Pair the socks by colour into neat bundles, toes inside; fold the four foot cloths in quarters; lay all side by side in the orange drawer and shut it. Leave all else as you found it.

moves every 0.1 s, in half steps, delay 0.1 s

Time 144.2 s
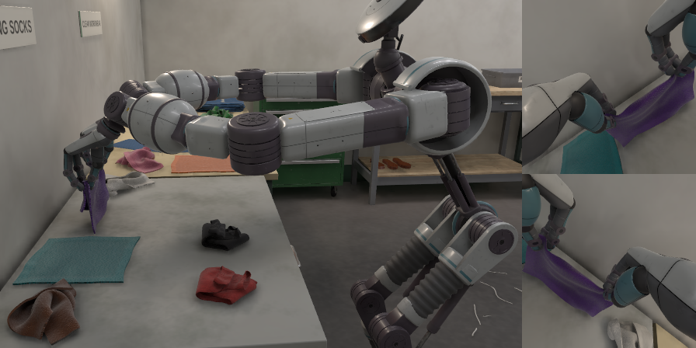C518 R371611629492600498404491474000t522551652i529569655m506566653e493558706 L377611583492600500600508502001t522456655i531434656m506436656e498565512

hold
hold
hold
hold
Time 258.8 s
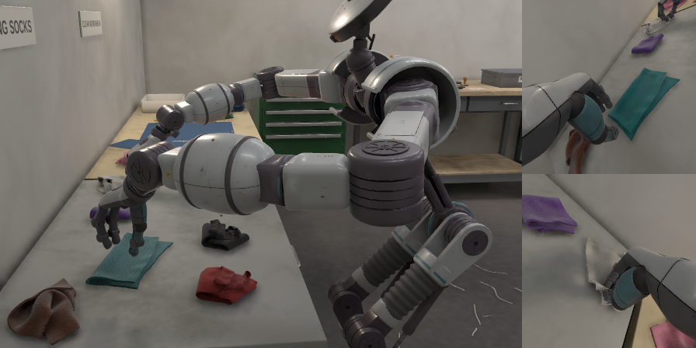C518 R393642684500600500407500464001t523551650i529572654m506572653e513561749 L425620503492599506584510446046t521475653i530409654m506409655e550560432

R491470495t500509497
R491464493t500509497i500490497
R493462493
R491458493t500508498
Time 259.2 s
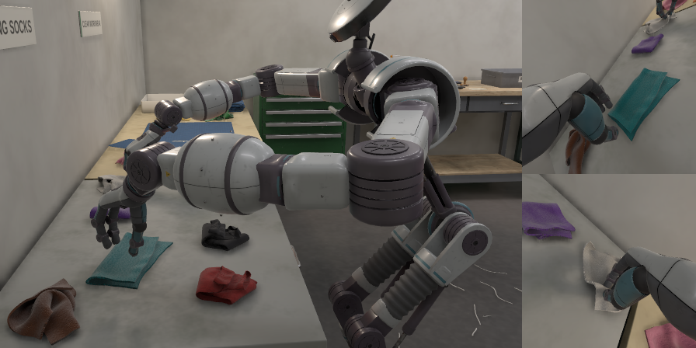C518 R391636683500600500407500464002t523550651i530573654m506572654e512558748 L424620503492599506584510446046t521475653i530409654m506409655e550560433

R489454493i500491497
R487450492
R485444492
R483440492500502500500i499491497e487478492
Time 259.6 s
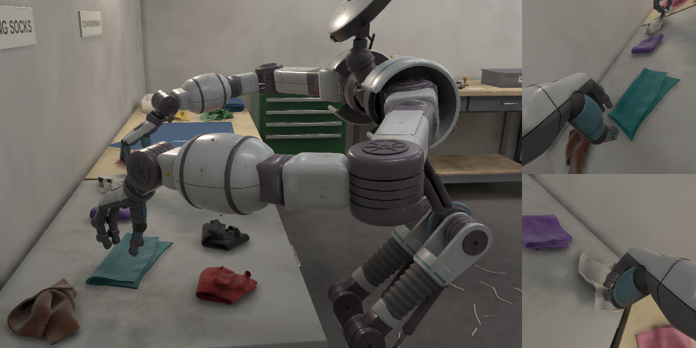C518 R389626681500600500407500464002t523550652i530572654m506572654e511556748 L424620503492599506584510446046t521475653i530409654m506409655e550560433

R483436492500504500500e489474493
R481432492500504500500e485478490
R481428492500504500500e487478490
R485430490500504498500e483478488
